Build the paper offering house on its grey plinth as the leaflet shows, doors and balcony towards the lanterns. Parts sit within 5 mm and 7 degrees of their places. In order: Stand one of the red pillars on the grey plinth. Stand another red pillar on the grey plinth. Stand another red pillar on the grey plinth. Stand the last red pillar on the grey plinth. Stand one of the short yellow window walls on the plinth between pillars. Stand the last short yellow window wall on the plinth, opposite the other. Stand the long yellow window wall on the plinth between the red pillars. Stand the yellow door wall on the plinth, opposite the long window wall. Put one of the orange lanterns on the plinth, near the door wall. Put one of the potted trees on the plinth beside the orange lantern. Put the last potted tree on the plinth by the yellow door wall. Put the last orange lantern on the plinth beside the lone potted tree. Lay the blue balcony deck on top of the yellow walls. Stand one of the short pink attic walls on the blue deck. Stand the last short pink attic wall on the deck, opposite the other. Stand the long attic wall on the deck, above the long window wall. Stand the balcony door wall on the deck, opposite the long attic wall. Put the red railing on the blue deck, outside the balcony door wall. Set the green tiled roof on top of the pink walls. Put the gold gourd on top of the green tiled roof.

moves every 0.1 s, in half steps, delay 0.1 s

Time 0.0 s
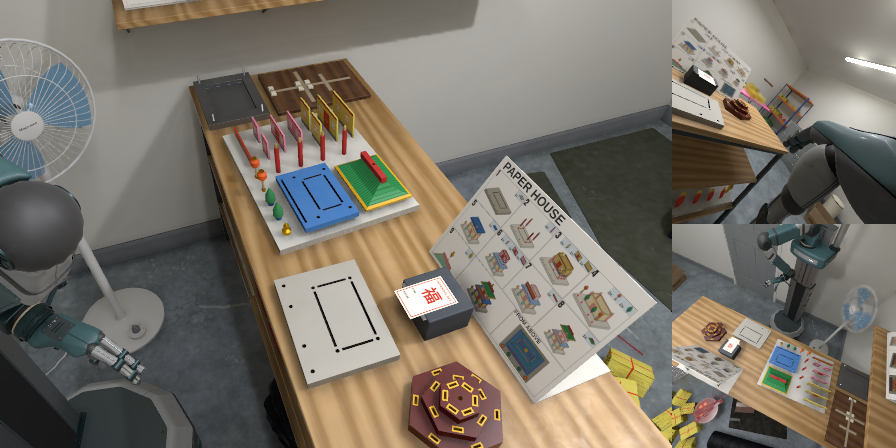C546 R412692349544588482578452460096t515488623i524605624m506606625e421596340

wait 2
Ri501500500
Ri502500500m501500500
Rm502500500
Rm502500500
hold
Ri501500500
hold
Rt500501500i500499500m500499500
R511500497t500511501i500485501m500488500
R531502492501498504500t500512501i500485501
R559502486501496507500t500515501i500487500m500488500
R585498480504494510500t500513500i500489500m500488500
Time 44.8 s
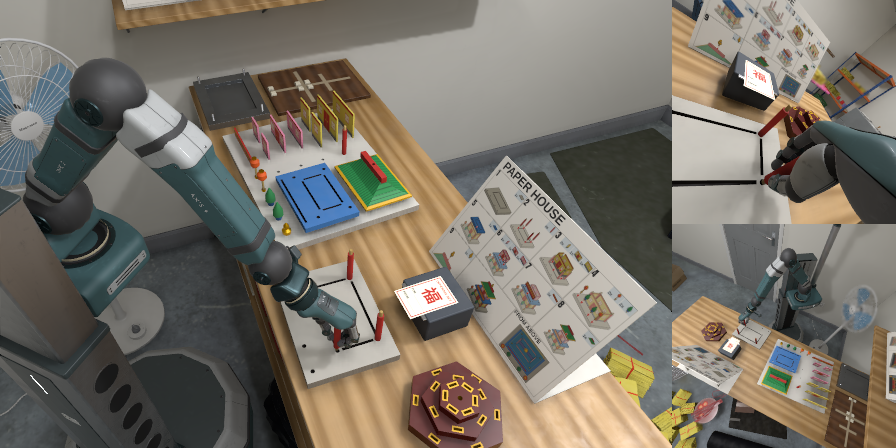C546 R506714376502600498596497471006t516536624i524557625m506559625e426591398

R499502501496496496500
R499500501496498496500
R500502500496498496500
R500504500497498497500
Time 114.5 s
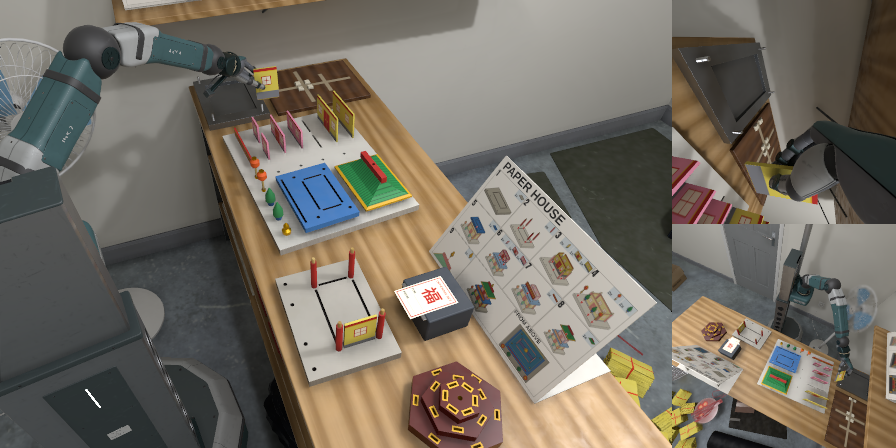C546 R457689571566573519480493598002t514537624i524553625m506555625e395610461

B445501489
B441501487
B437501487
B434501486
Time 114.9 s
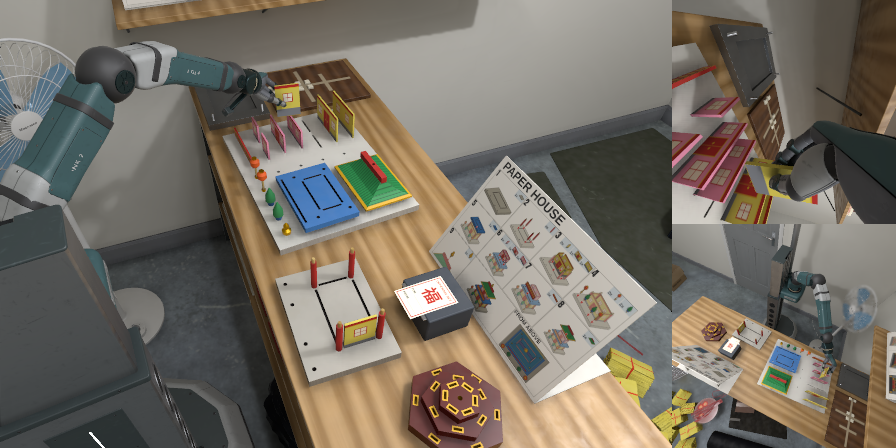C546 R474689546566573516483493598002t514537624i524553625m506555625e409610437

B431501485
B429501484
B428501484
B426501483
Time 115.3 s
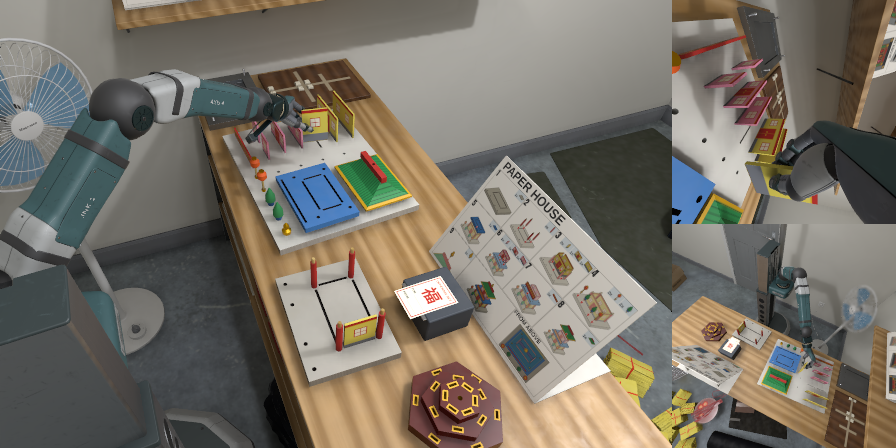C546 R494689514567573514488493599002t514537624i524553625m506555625e424610408

B425501483
B425501483
B426501483
B427501484
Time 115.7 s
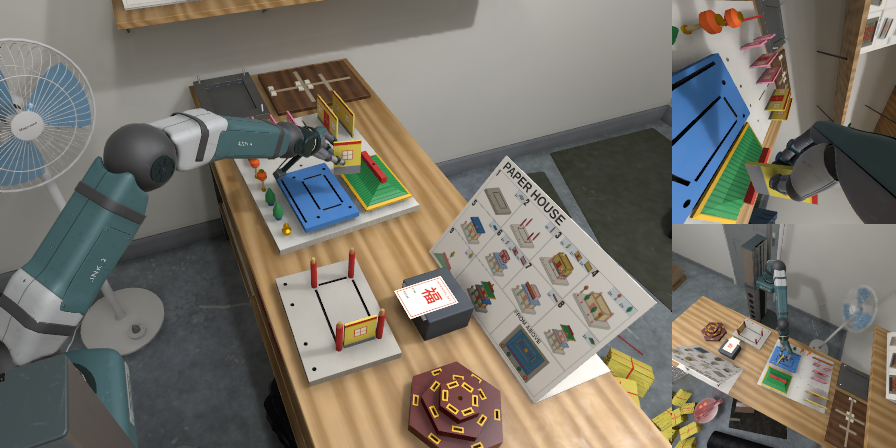C546 R514689478567573510493493599002t514537624i524553625m506555625e439610376

B428501484
B430501484
B432501485
R500500500 B435501486
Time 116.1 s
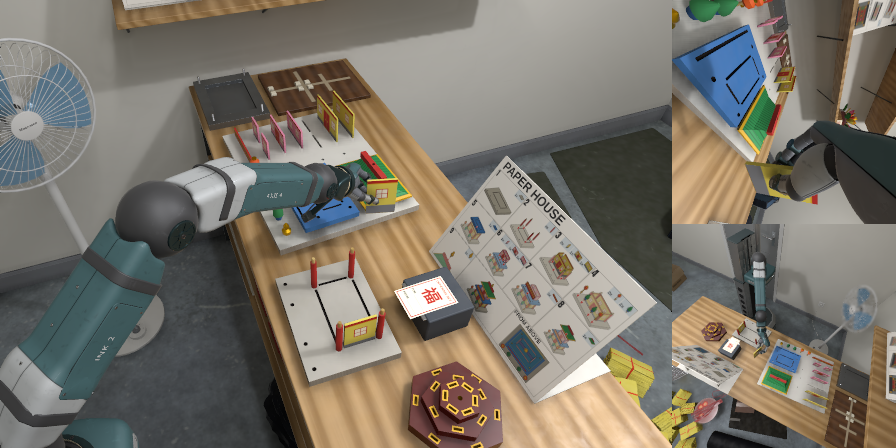C546 R532689443568573507498493600002t514537624i524553625m506555625e452610346

B439501486
B443501487
B447501489
B451501490
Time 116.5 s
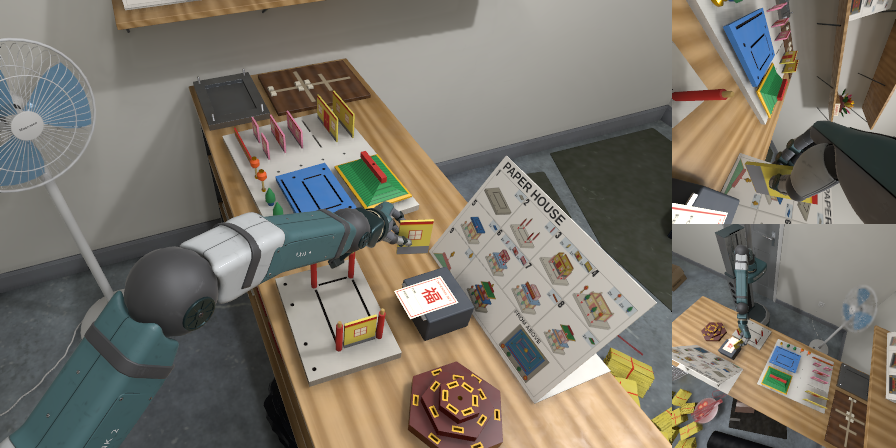C546 R545689413568573504502493600002t514537624i524553625m506555625e461610320

B456501491
B462501492
B467501494
B473500495
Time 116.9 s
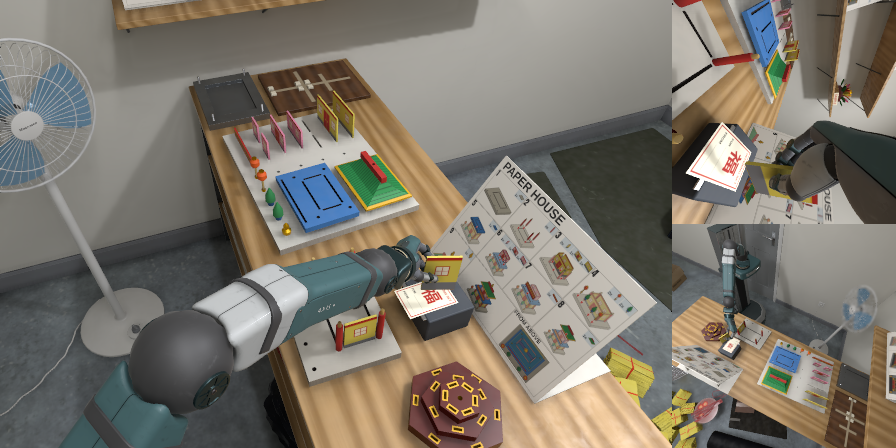C546 R554689392568573502505493600002t514537624i524553625m506555625e467610302

B479500497
B485500497
B491500497
hold
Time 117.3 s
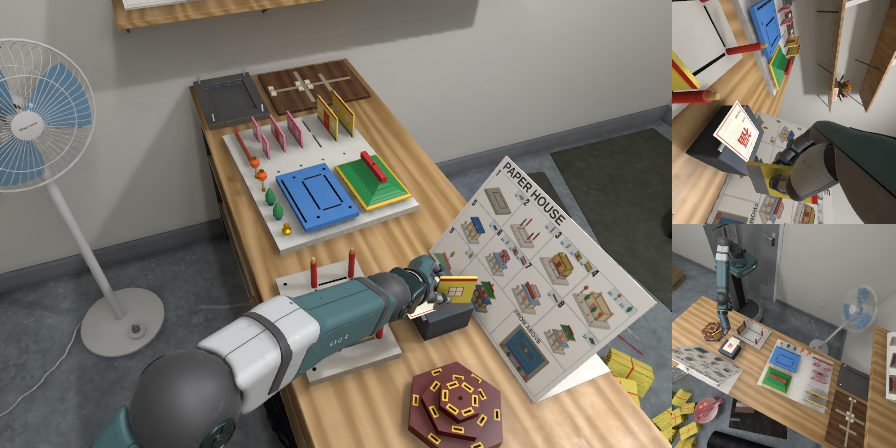C546 R557689382568573501506493600002t514537624i524553625m506555625e469610295

hold
hold
hold
R482498510500498500500
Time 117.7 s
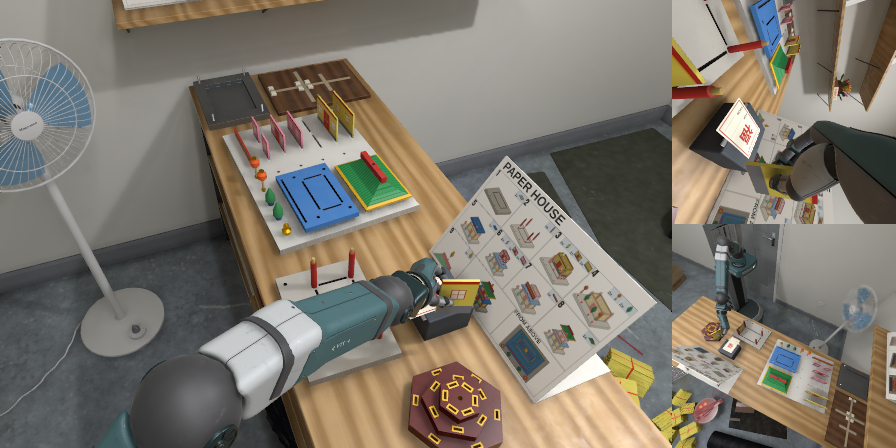C546 R558689382568573501506493600002t514537624i524553625m506555625e469610295

R462496524500494500500
R438492539500490500500
R418492551501486501500
R408490558501484501500
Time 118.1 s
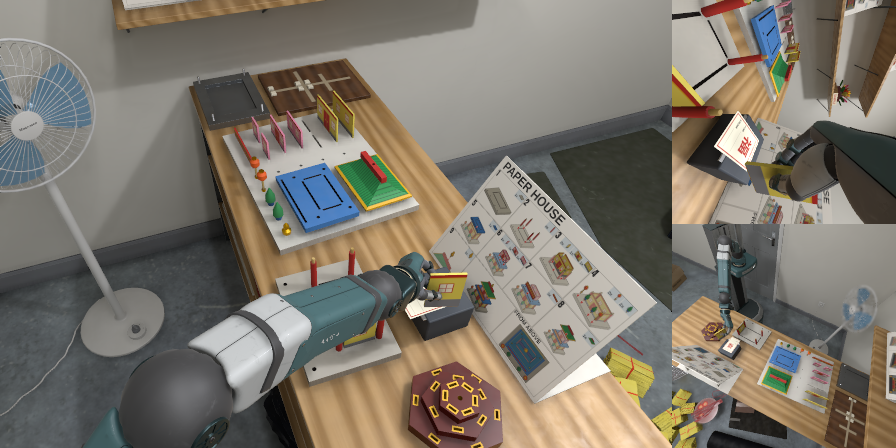C546 R548687388568573505500493600002t514537624i524553625m506555625e464608297

R405492561501484501500
R405490561503484500500
R405490561501484501500
R405490561501484501500
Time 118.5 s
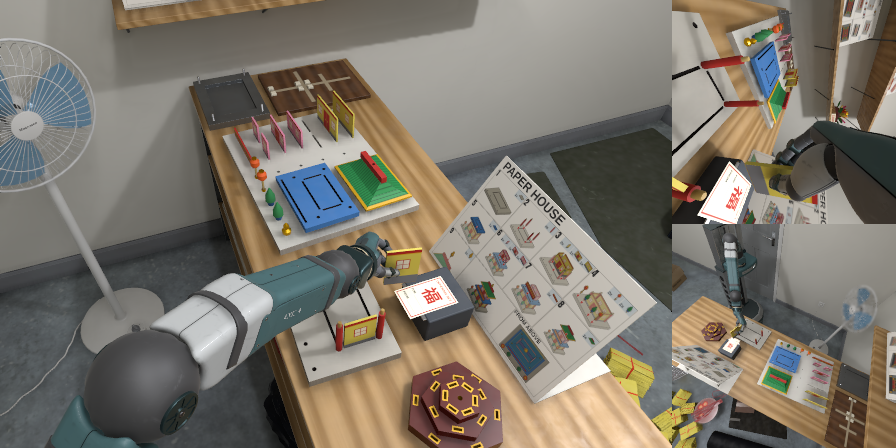C546 R528686401567573514489491599002t514537624i524553625m506555625e456606300

R405492561501484501500
R404498559501484501500
R408512558501484501500
R431548544501488501500
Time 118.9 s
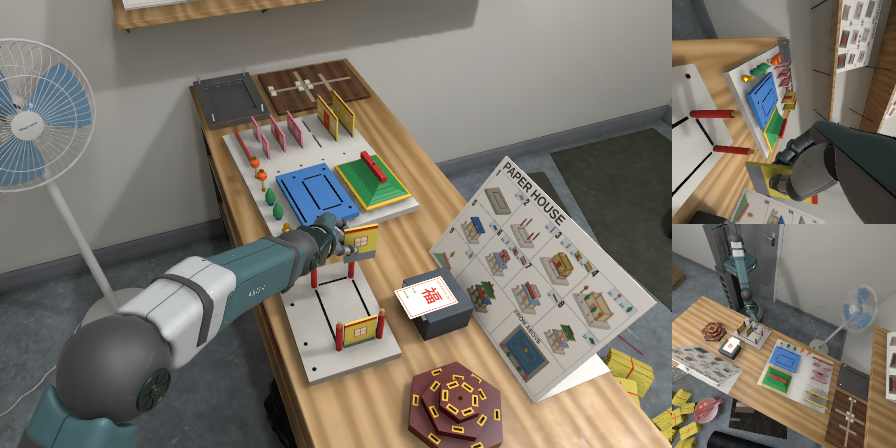C546 R508685414564574522477491597002t514537624i524553625m506555625e449607305

R458582528500492500500
R477602514
R490602504
R497584500
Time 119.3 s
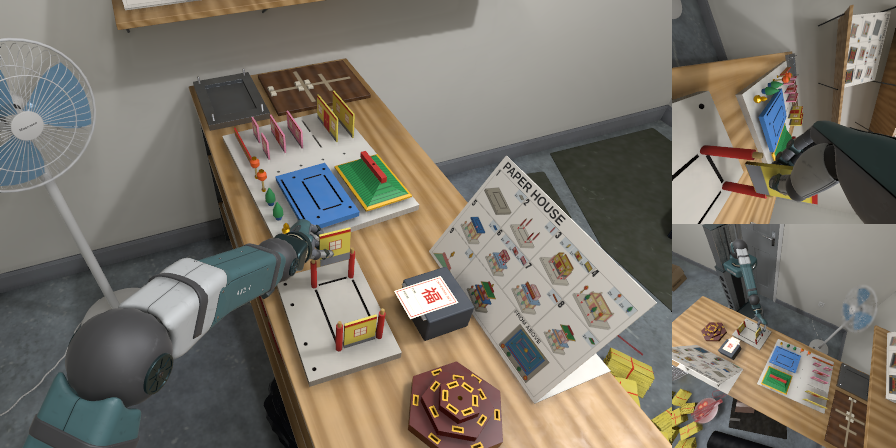C546 R500702419563574525472491596002t514537624i524553625m506555625e449617312

R499558499
R499530499
hold
hold
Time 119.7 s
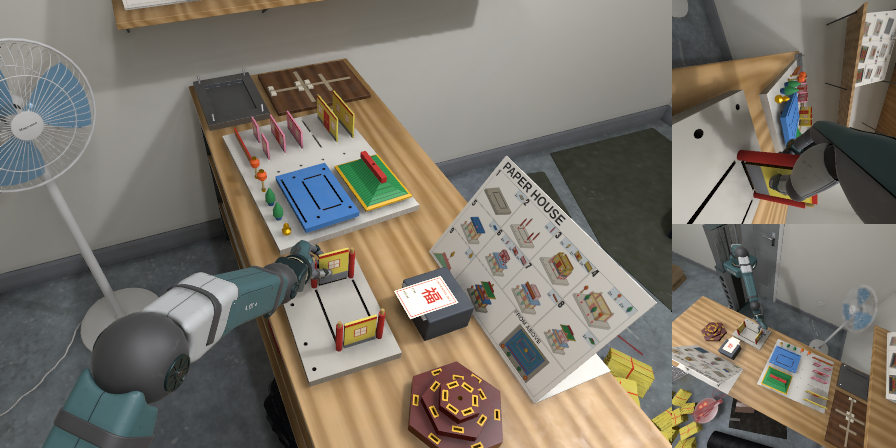C546 R500713419563574525472491596002t514537624i524553625m506555625e450621314

hold
R500500500
hold
R499500501503500500500
R499502501
R499506501
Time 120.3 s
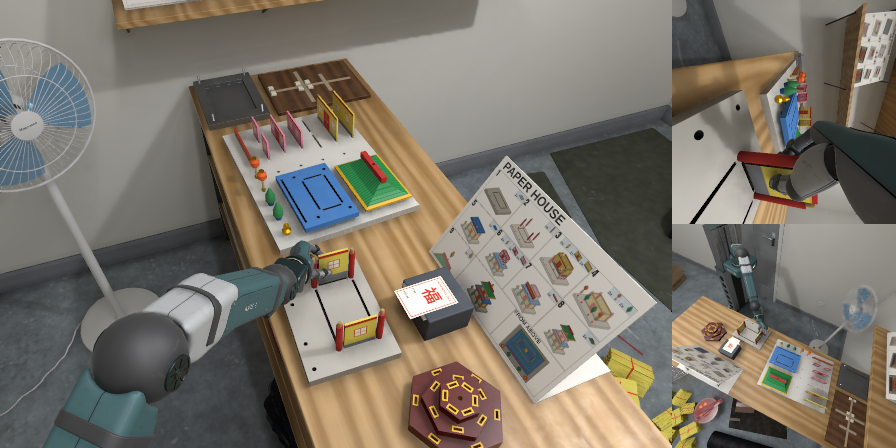C546 R500713419563573526473489596002t514537624i524553625m506555625e450621314

R500506500
R500510500
R500516500
R500518500
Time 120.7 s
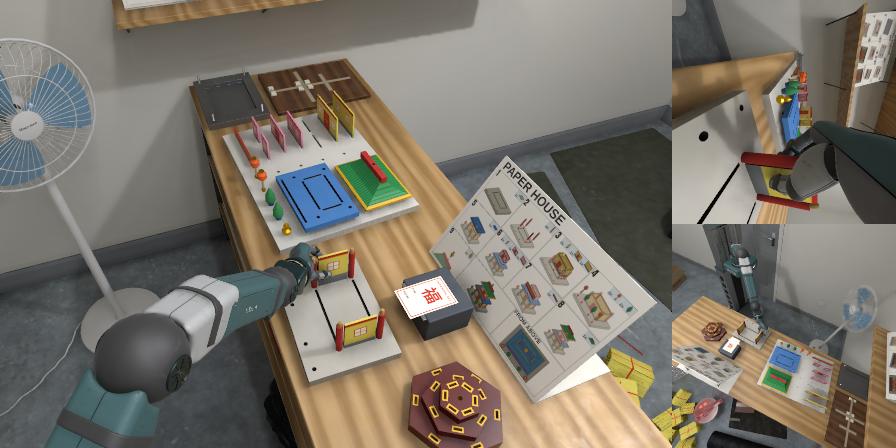C546 R500715419563573526473489596002t514537624i524553625m506555625e451623315

R500516500
hold
hold
hold
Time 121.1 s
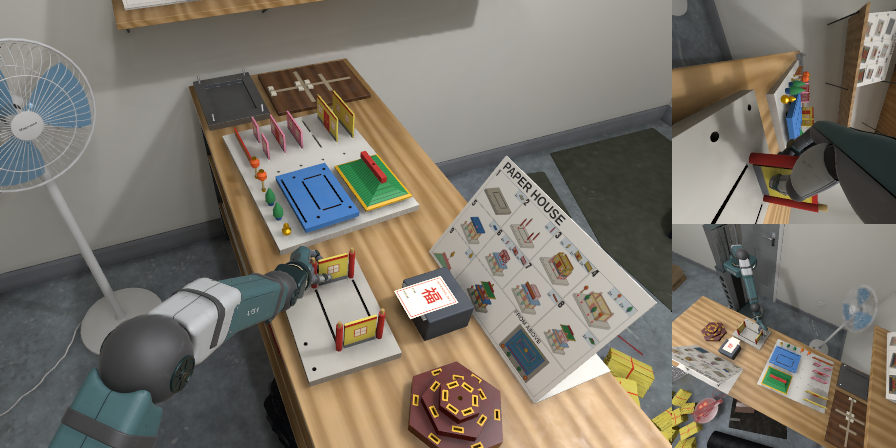C546 R500717419563573526473489596003t514536624i524553626m506555625e451624315

Ri500499500
Rt500501500
Rt500499500i500501500m500501500
Rt500497500i500503500m500504500
Rt500495500i500506500m500506500
Rt501494500i500508500m500506500
R500500500t501497500
hold
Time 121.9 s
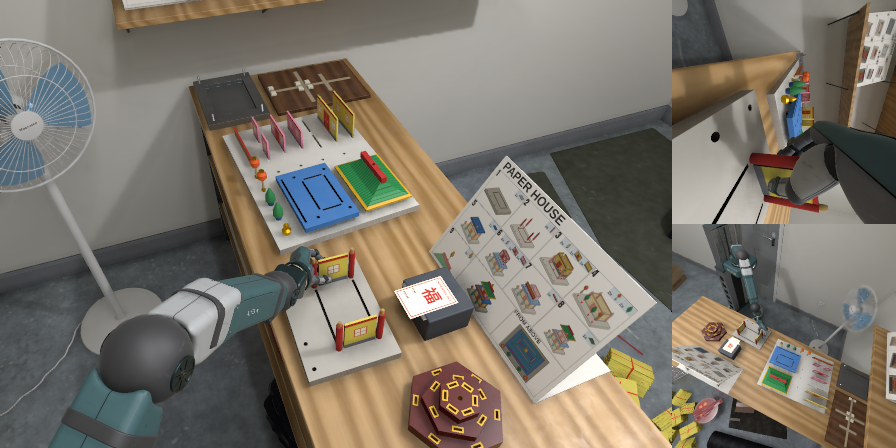C546 R500717419563573526473489596015t515531624i524560625m506561625e451624315

R500498500
R500482500
R500462500
R500438500
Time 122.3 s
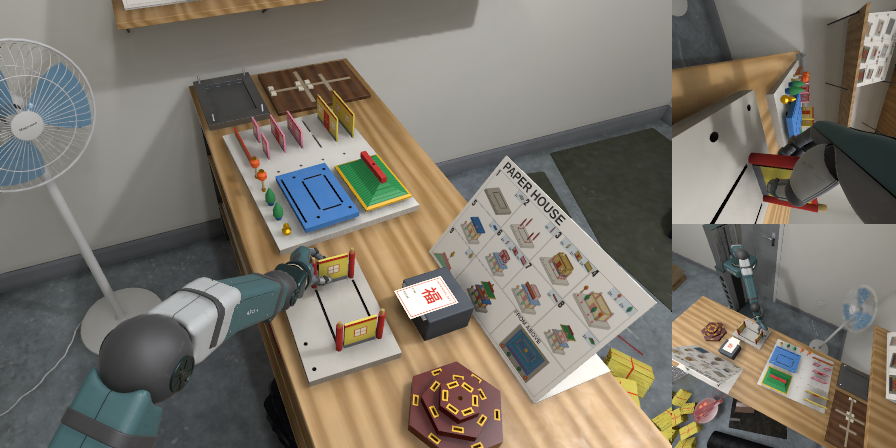C546 R500715419563573526473489596016t515531624i524562625m506562625e450622314

R499424499
R497416494
R493418482
R480448452
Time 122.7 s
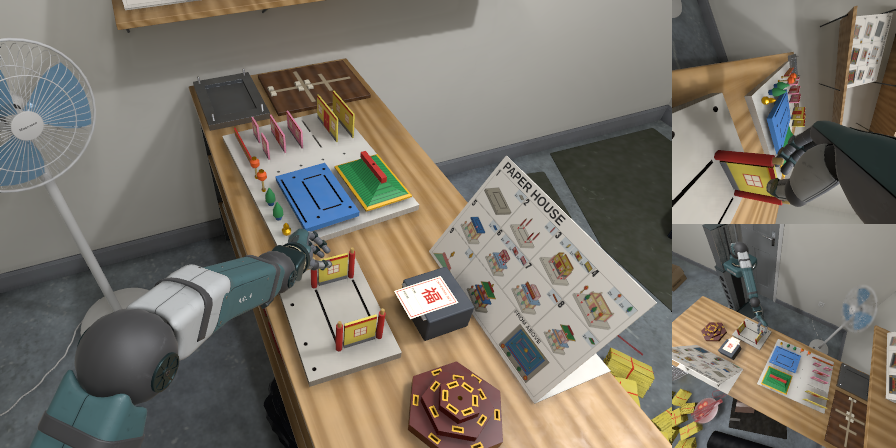C546 R499699419563573526472489596016t515531624i524562625m506562625e448611309

R465482422
R459502408
R459508405
R459508405
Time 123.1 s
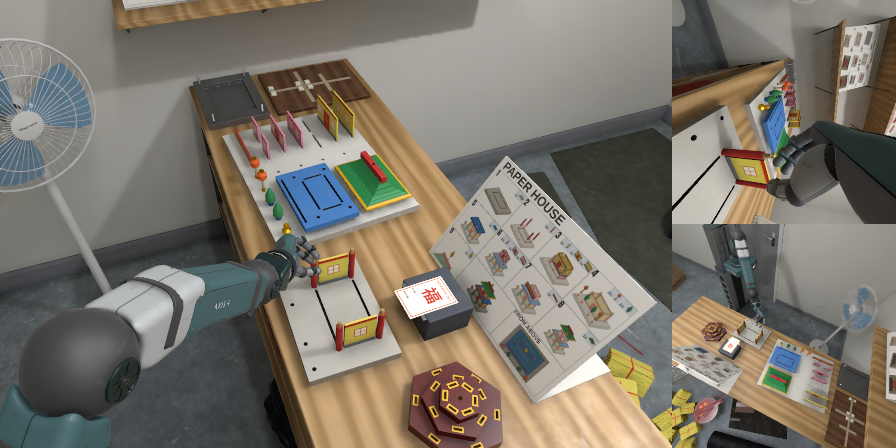C546 R492695402563573527472489595016t515531624i524562625m506562625e443598299

R459510405
R461510407
R463508412497500500500
R472506432
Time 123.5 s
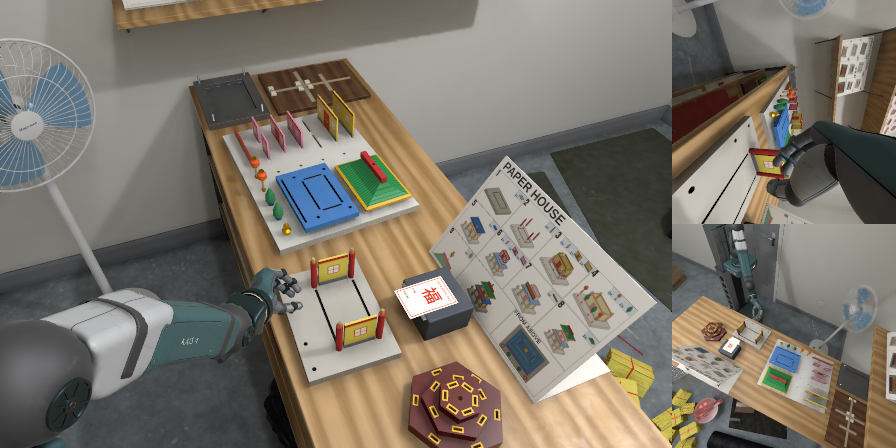C546 R483696382563573527472489595016t515531624i524562625m506562625e439589289

R482506453
R490506476
hold
hold
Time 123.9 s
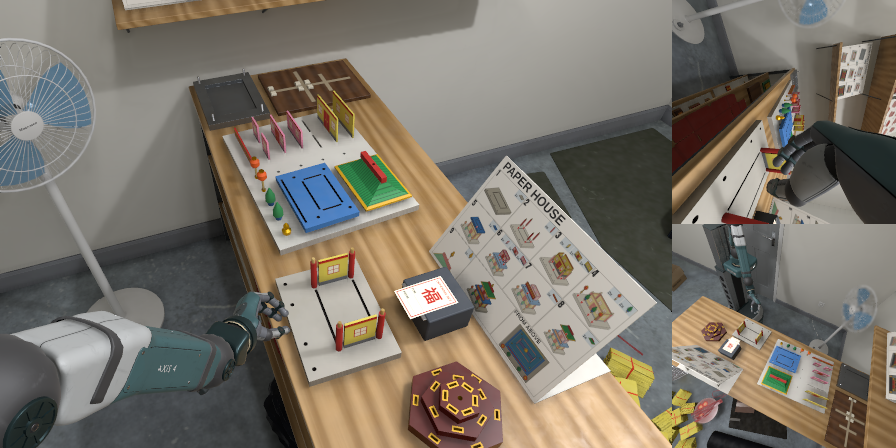C546 R479697374562573527472490595016t515531624i524562625m506562625e438587286

R500500500500500500500
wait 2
B505500505
B514500513
R500502503 B525500522
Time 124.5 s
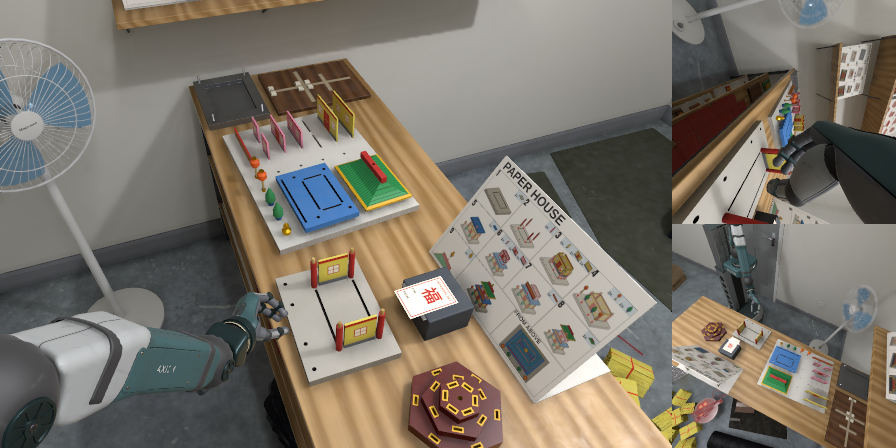C546 R478697375562573527471489595016t515531624i524562625m506562625e436587289

R499502504 B534501530
B543502538
B551502544
R499502501 B558502549
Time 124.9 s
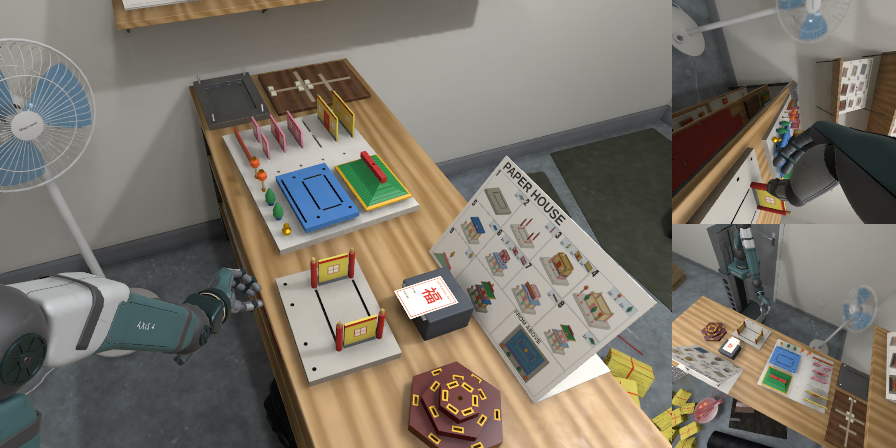C546 R459697396559573533462489592016t515531624i524562625m506562625e425587307

R499502501 B563503554
B566504559
B568504559
B569504559
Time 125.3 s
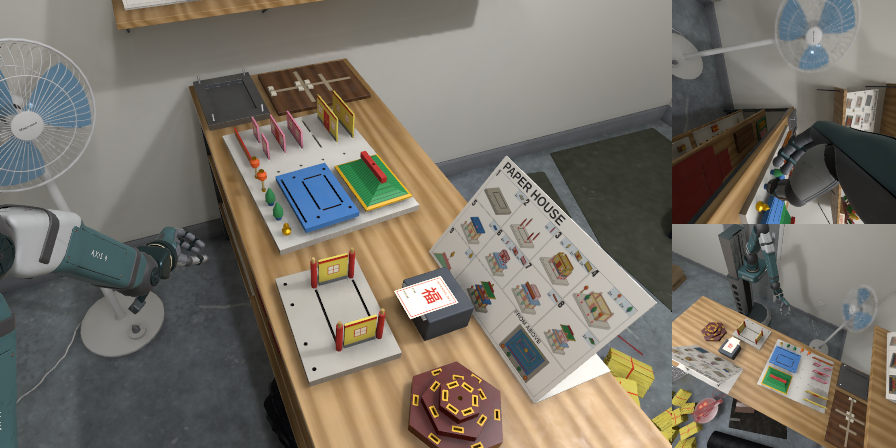C546 R423697426553574543447490584016t515531624i524562625m506562625e404587333

B568504557
B565503556
B561503551
B555503548
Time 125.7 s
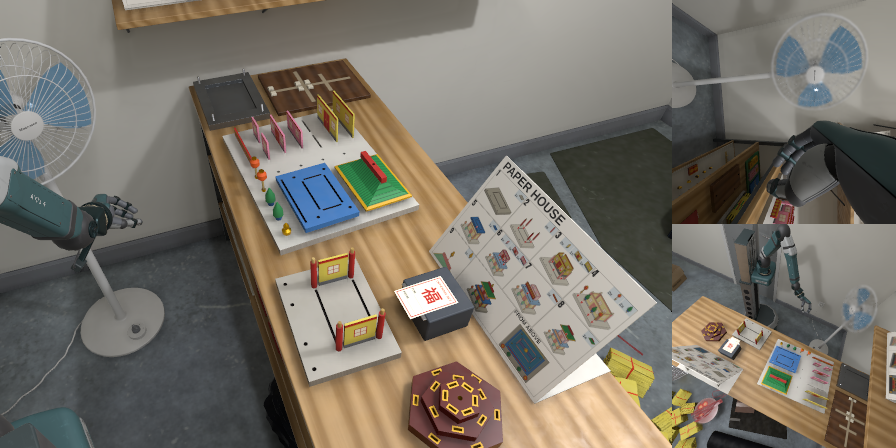C546 R381697450545573551433490574016t515531624i524562625m506562625e379587355

B547502541
B539502532
B530501525
B520501517
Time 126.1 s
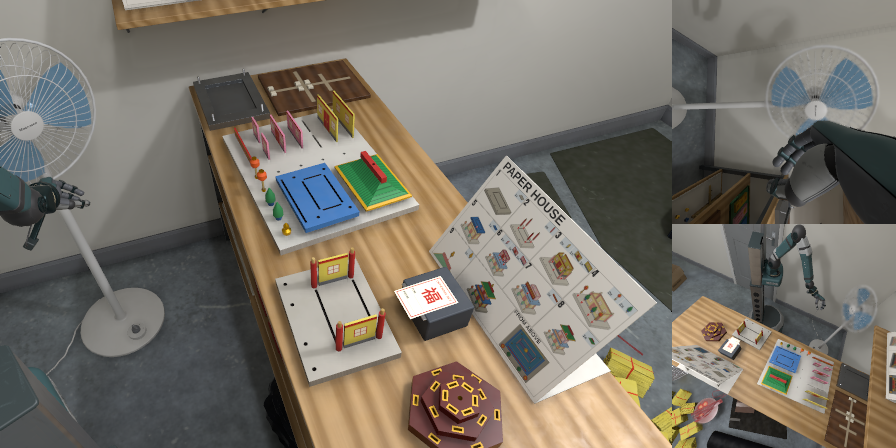C546 R350697462539573556425490565016t515531624i524562625m506562625e361587367

R504498499 B510501508
R504498499 B504501500
B503501493
B506501486
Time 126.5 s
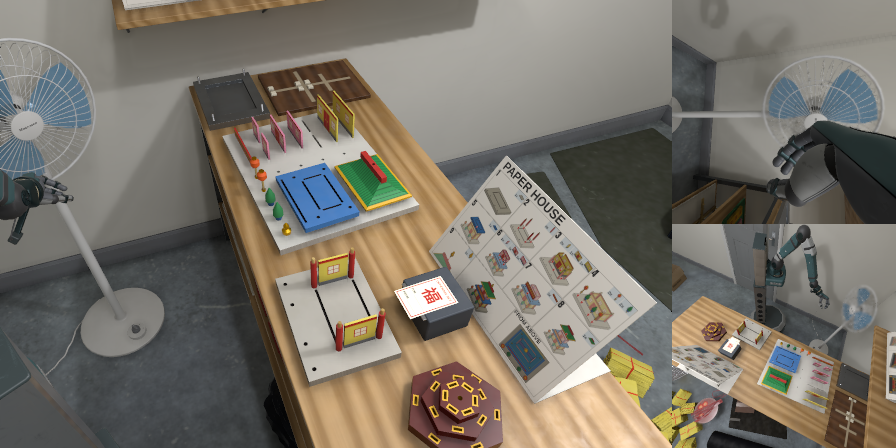C546 R346697465538573556424490564016t515531624i524562625m506562625e359587369

B510500478
B514500470
R501500501 B517500464
B520500457
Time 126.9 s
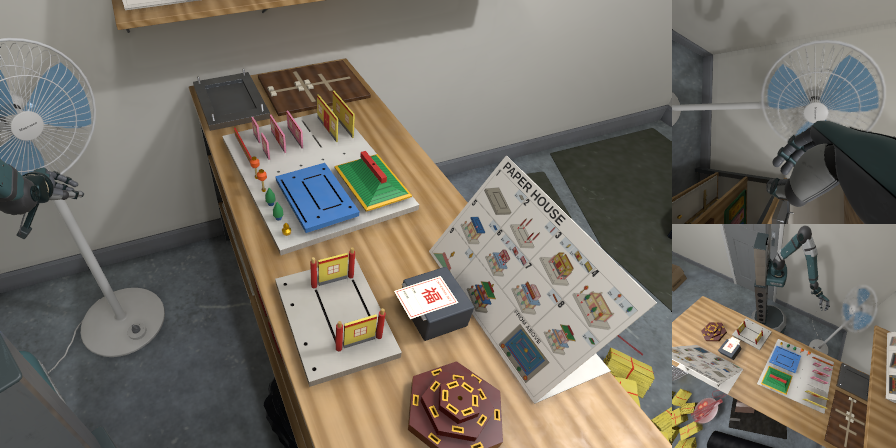C546 R352697470542573554429490569016t515531624i524562625m506562625e359587374

B523499449
B526499442
R501500501 B528499437
B531498431
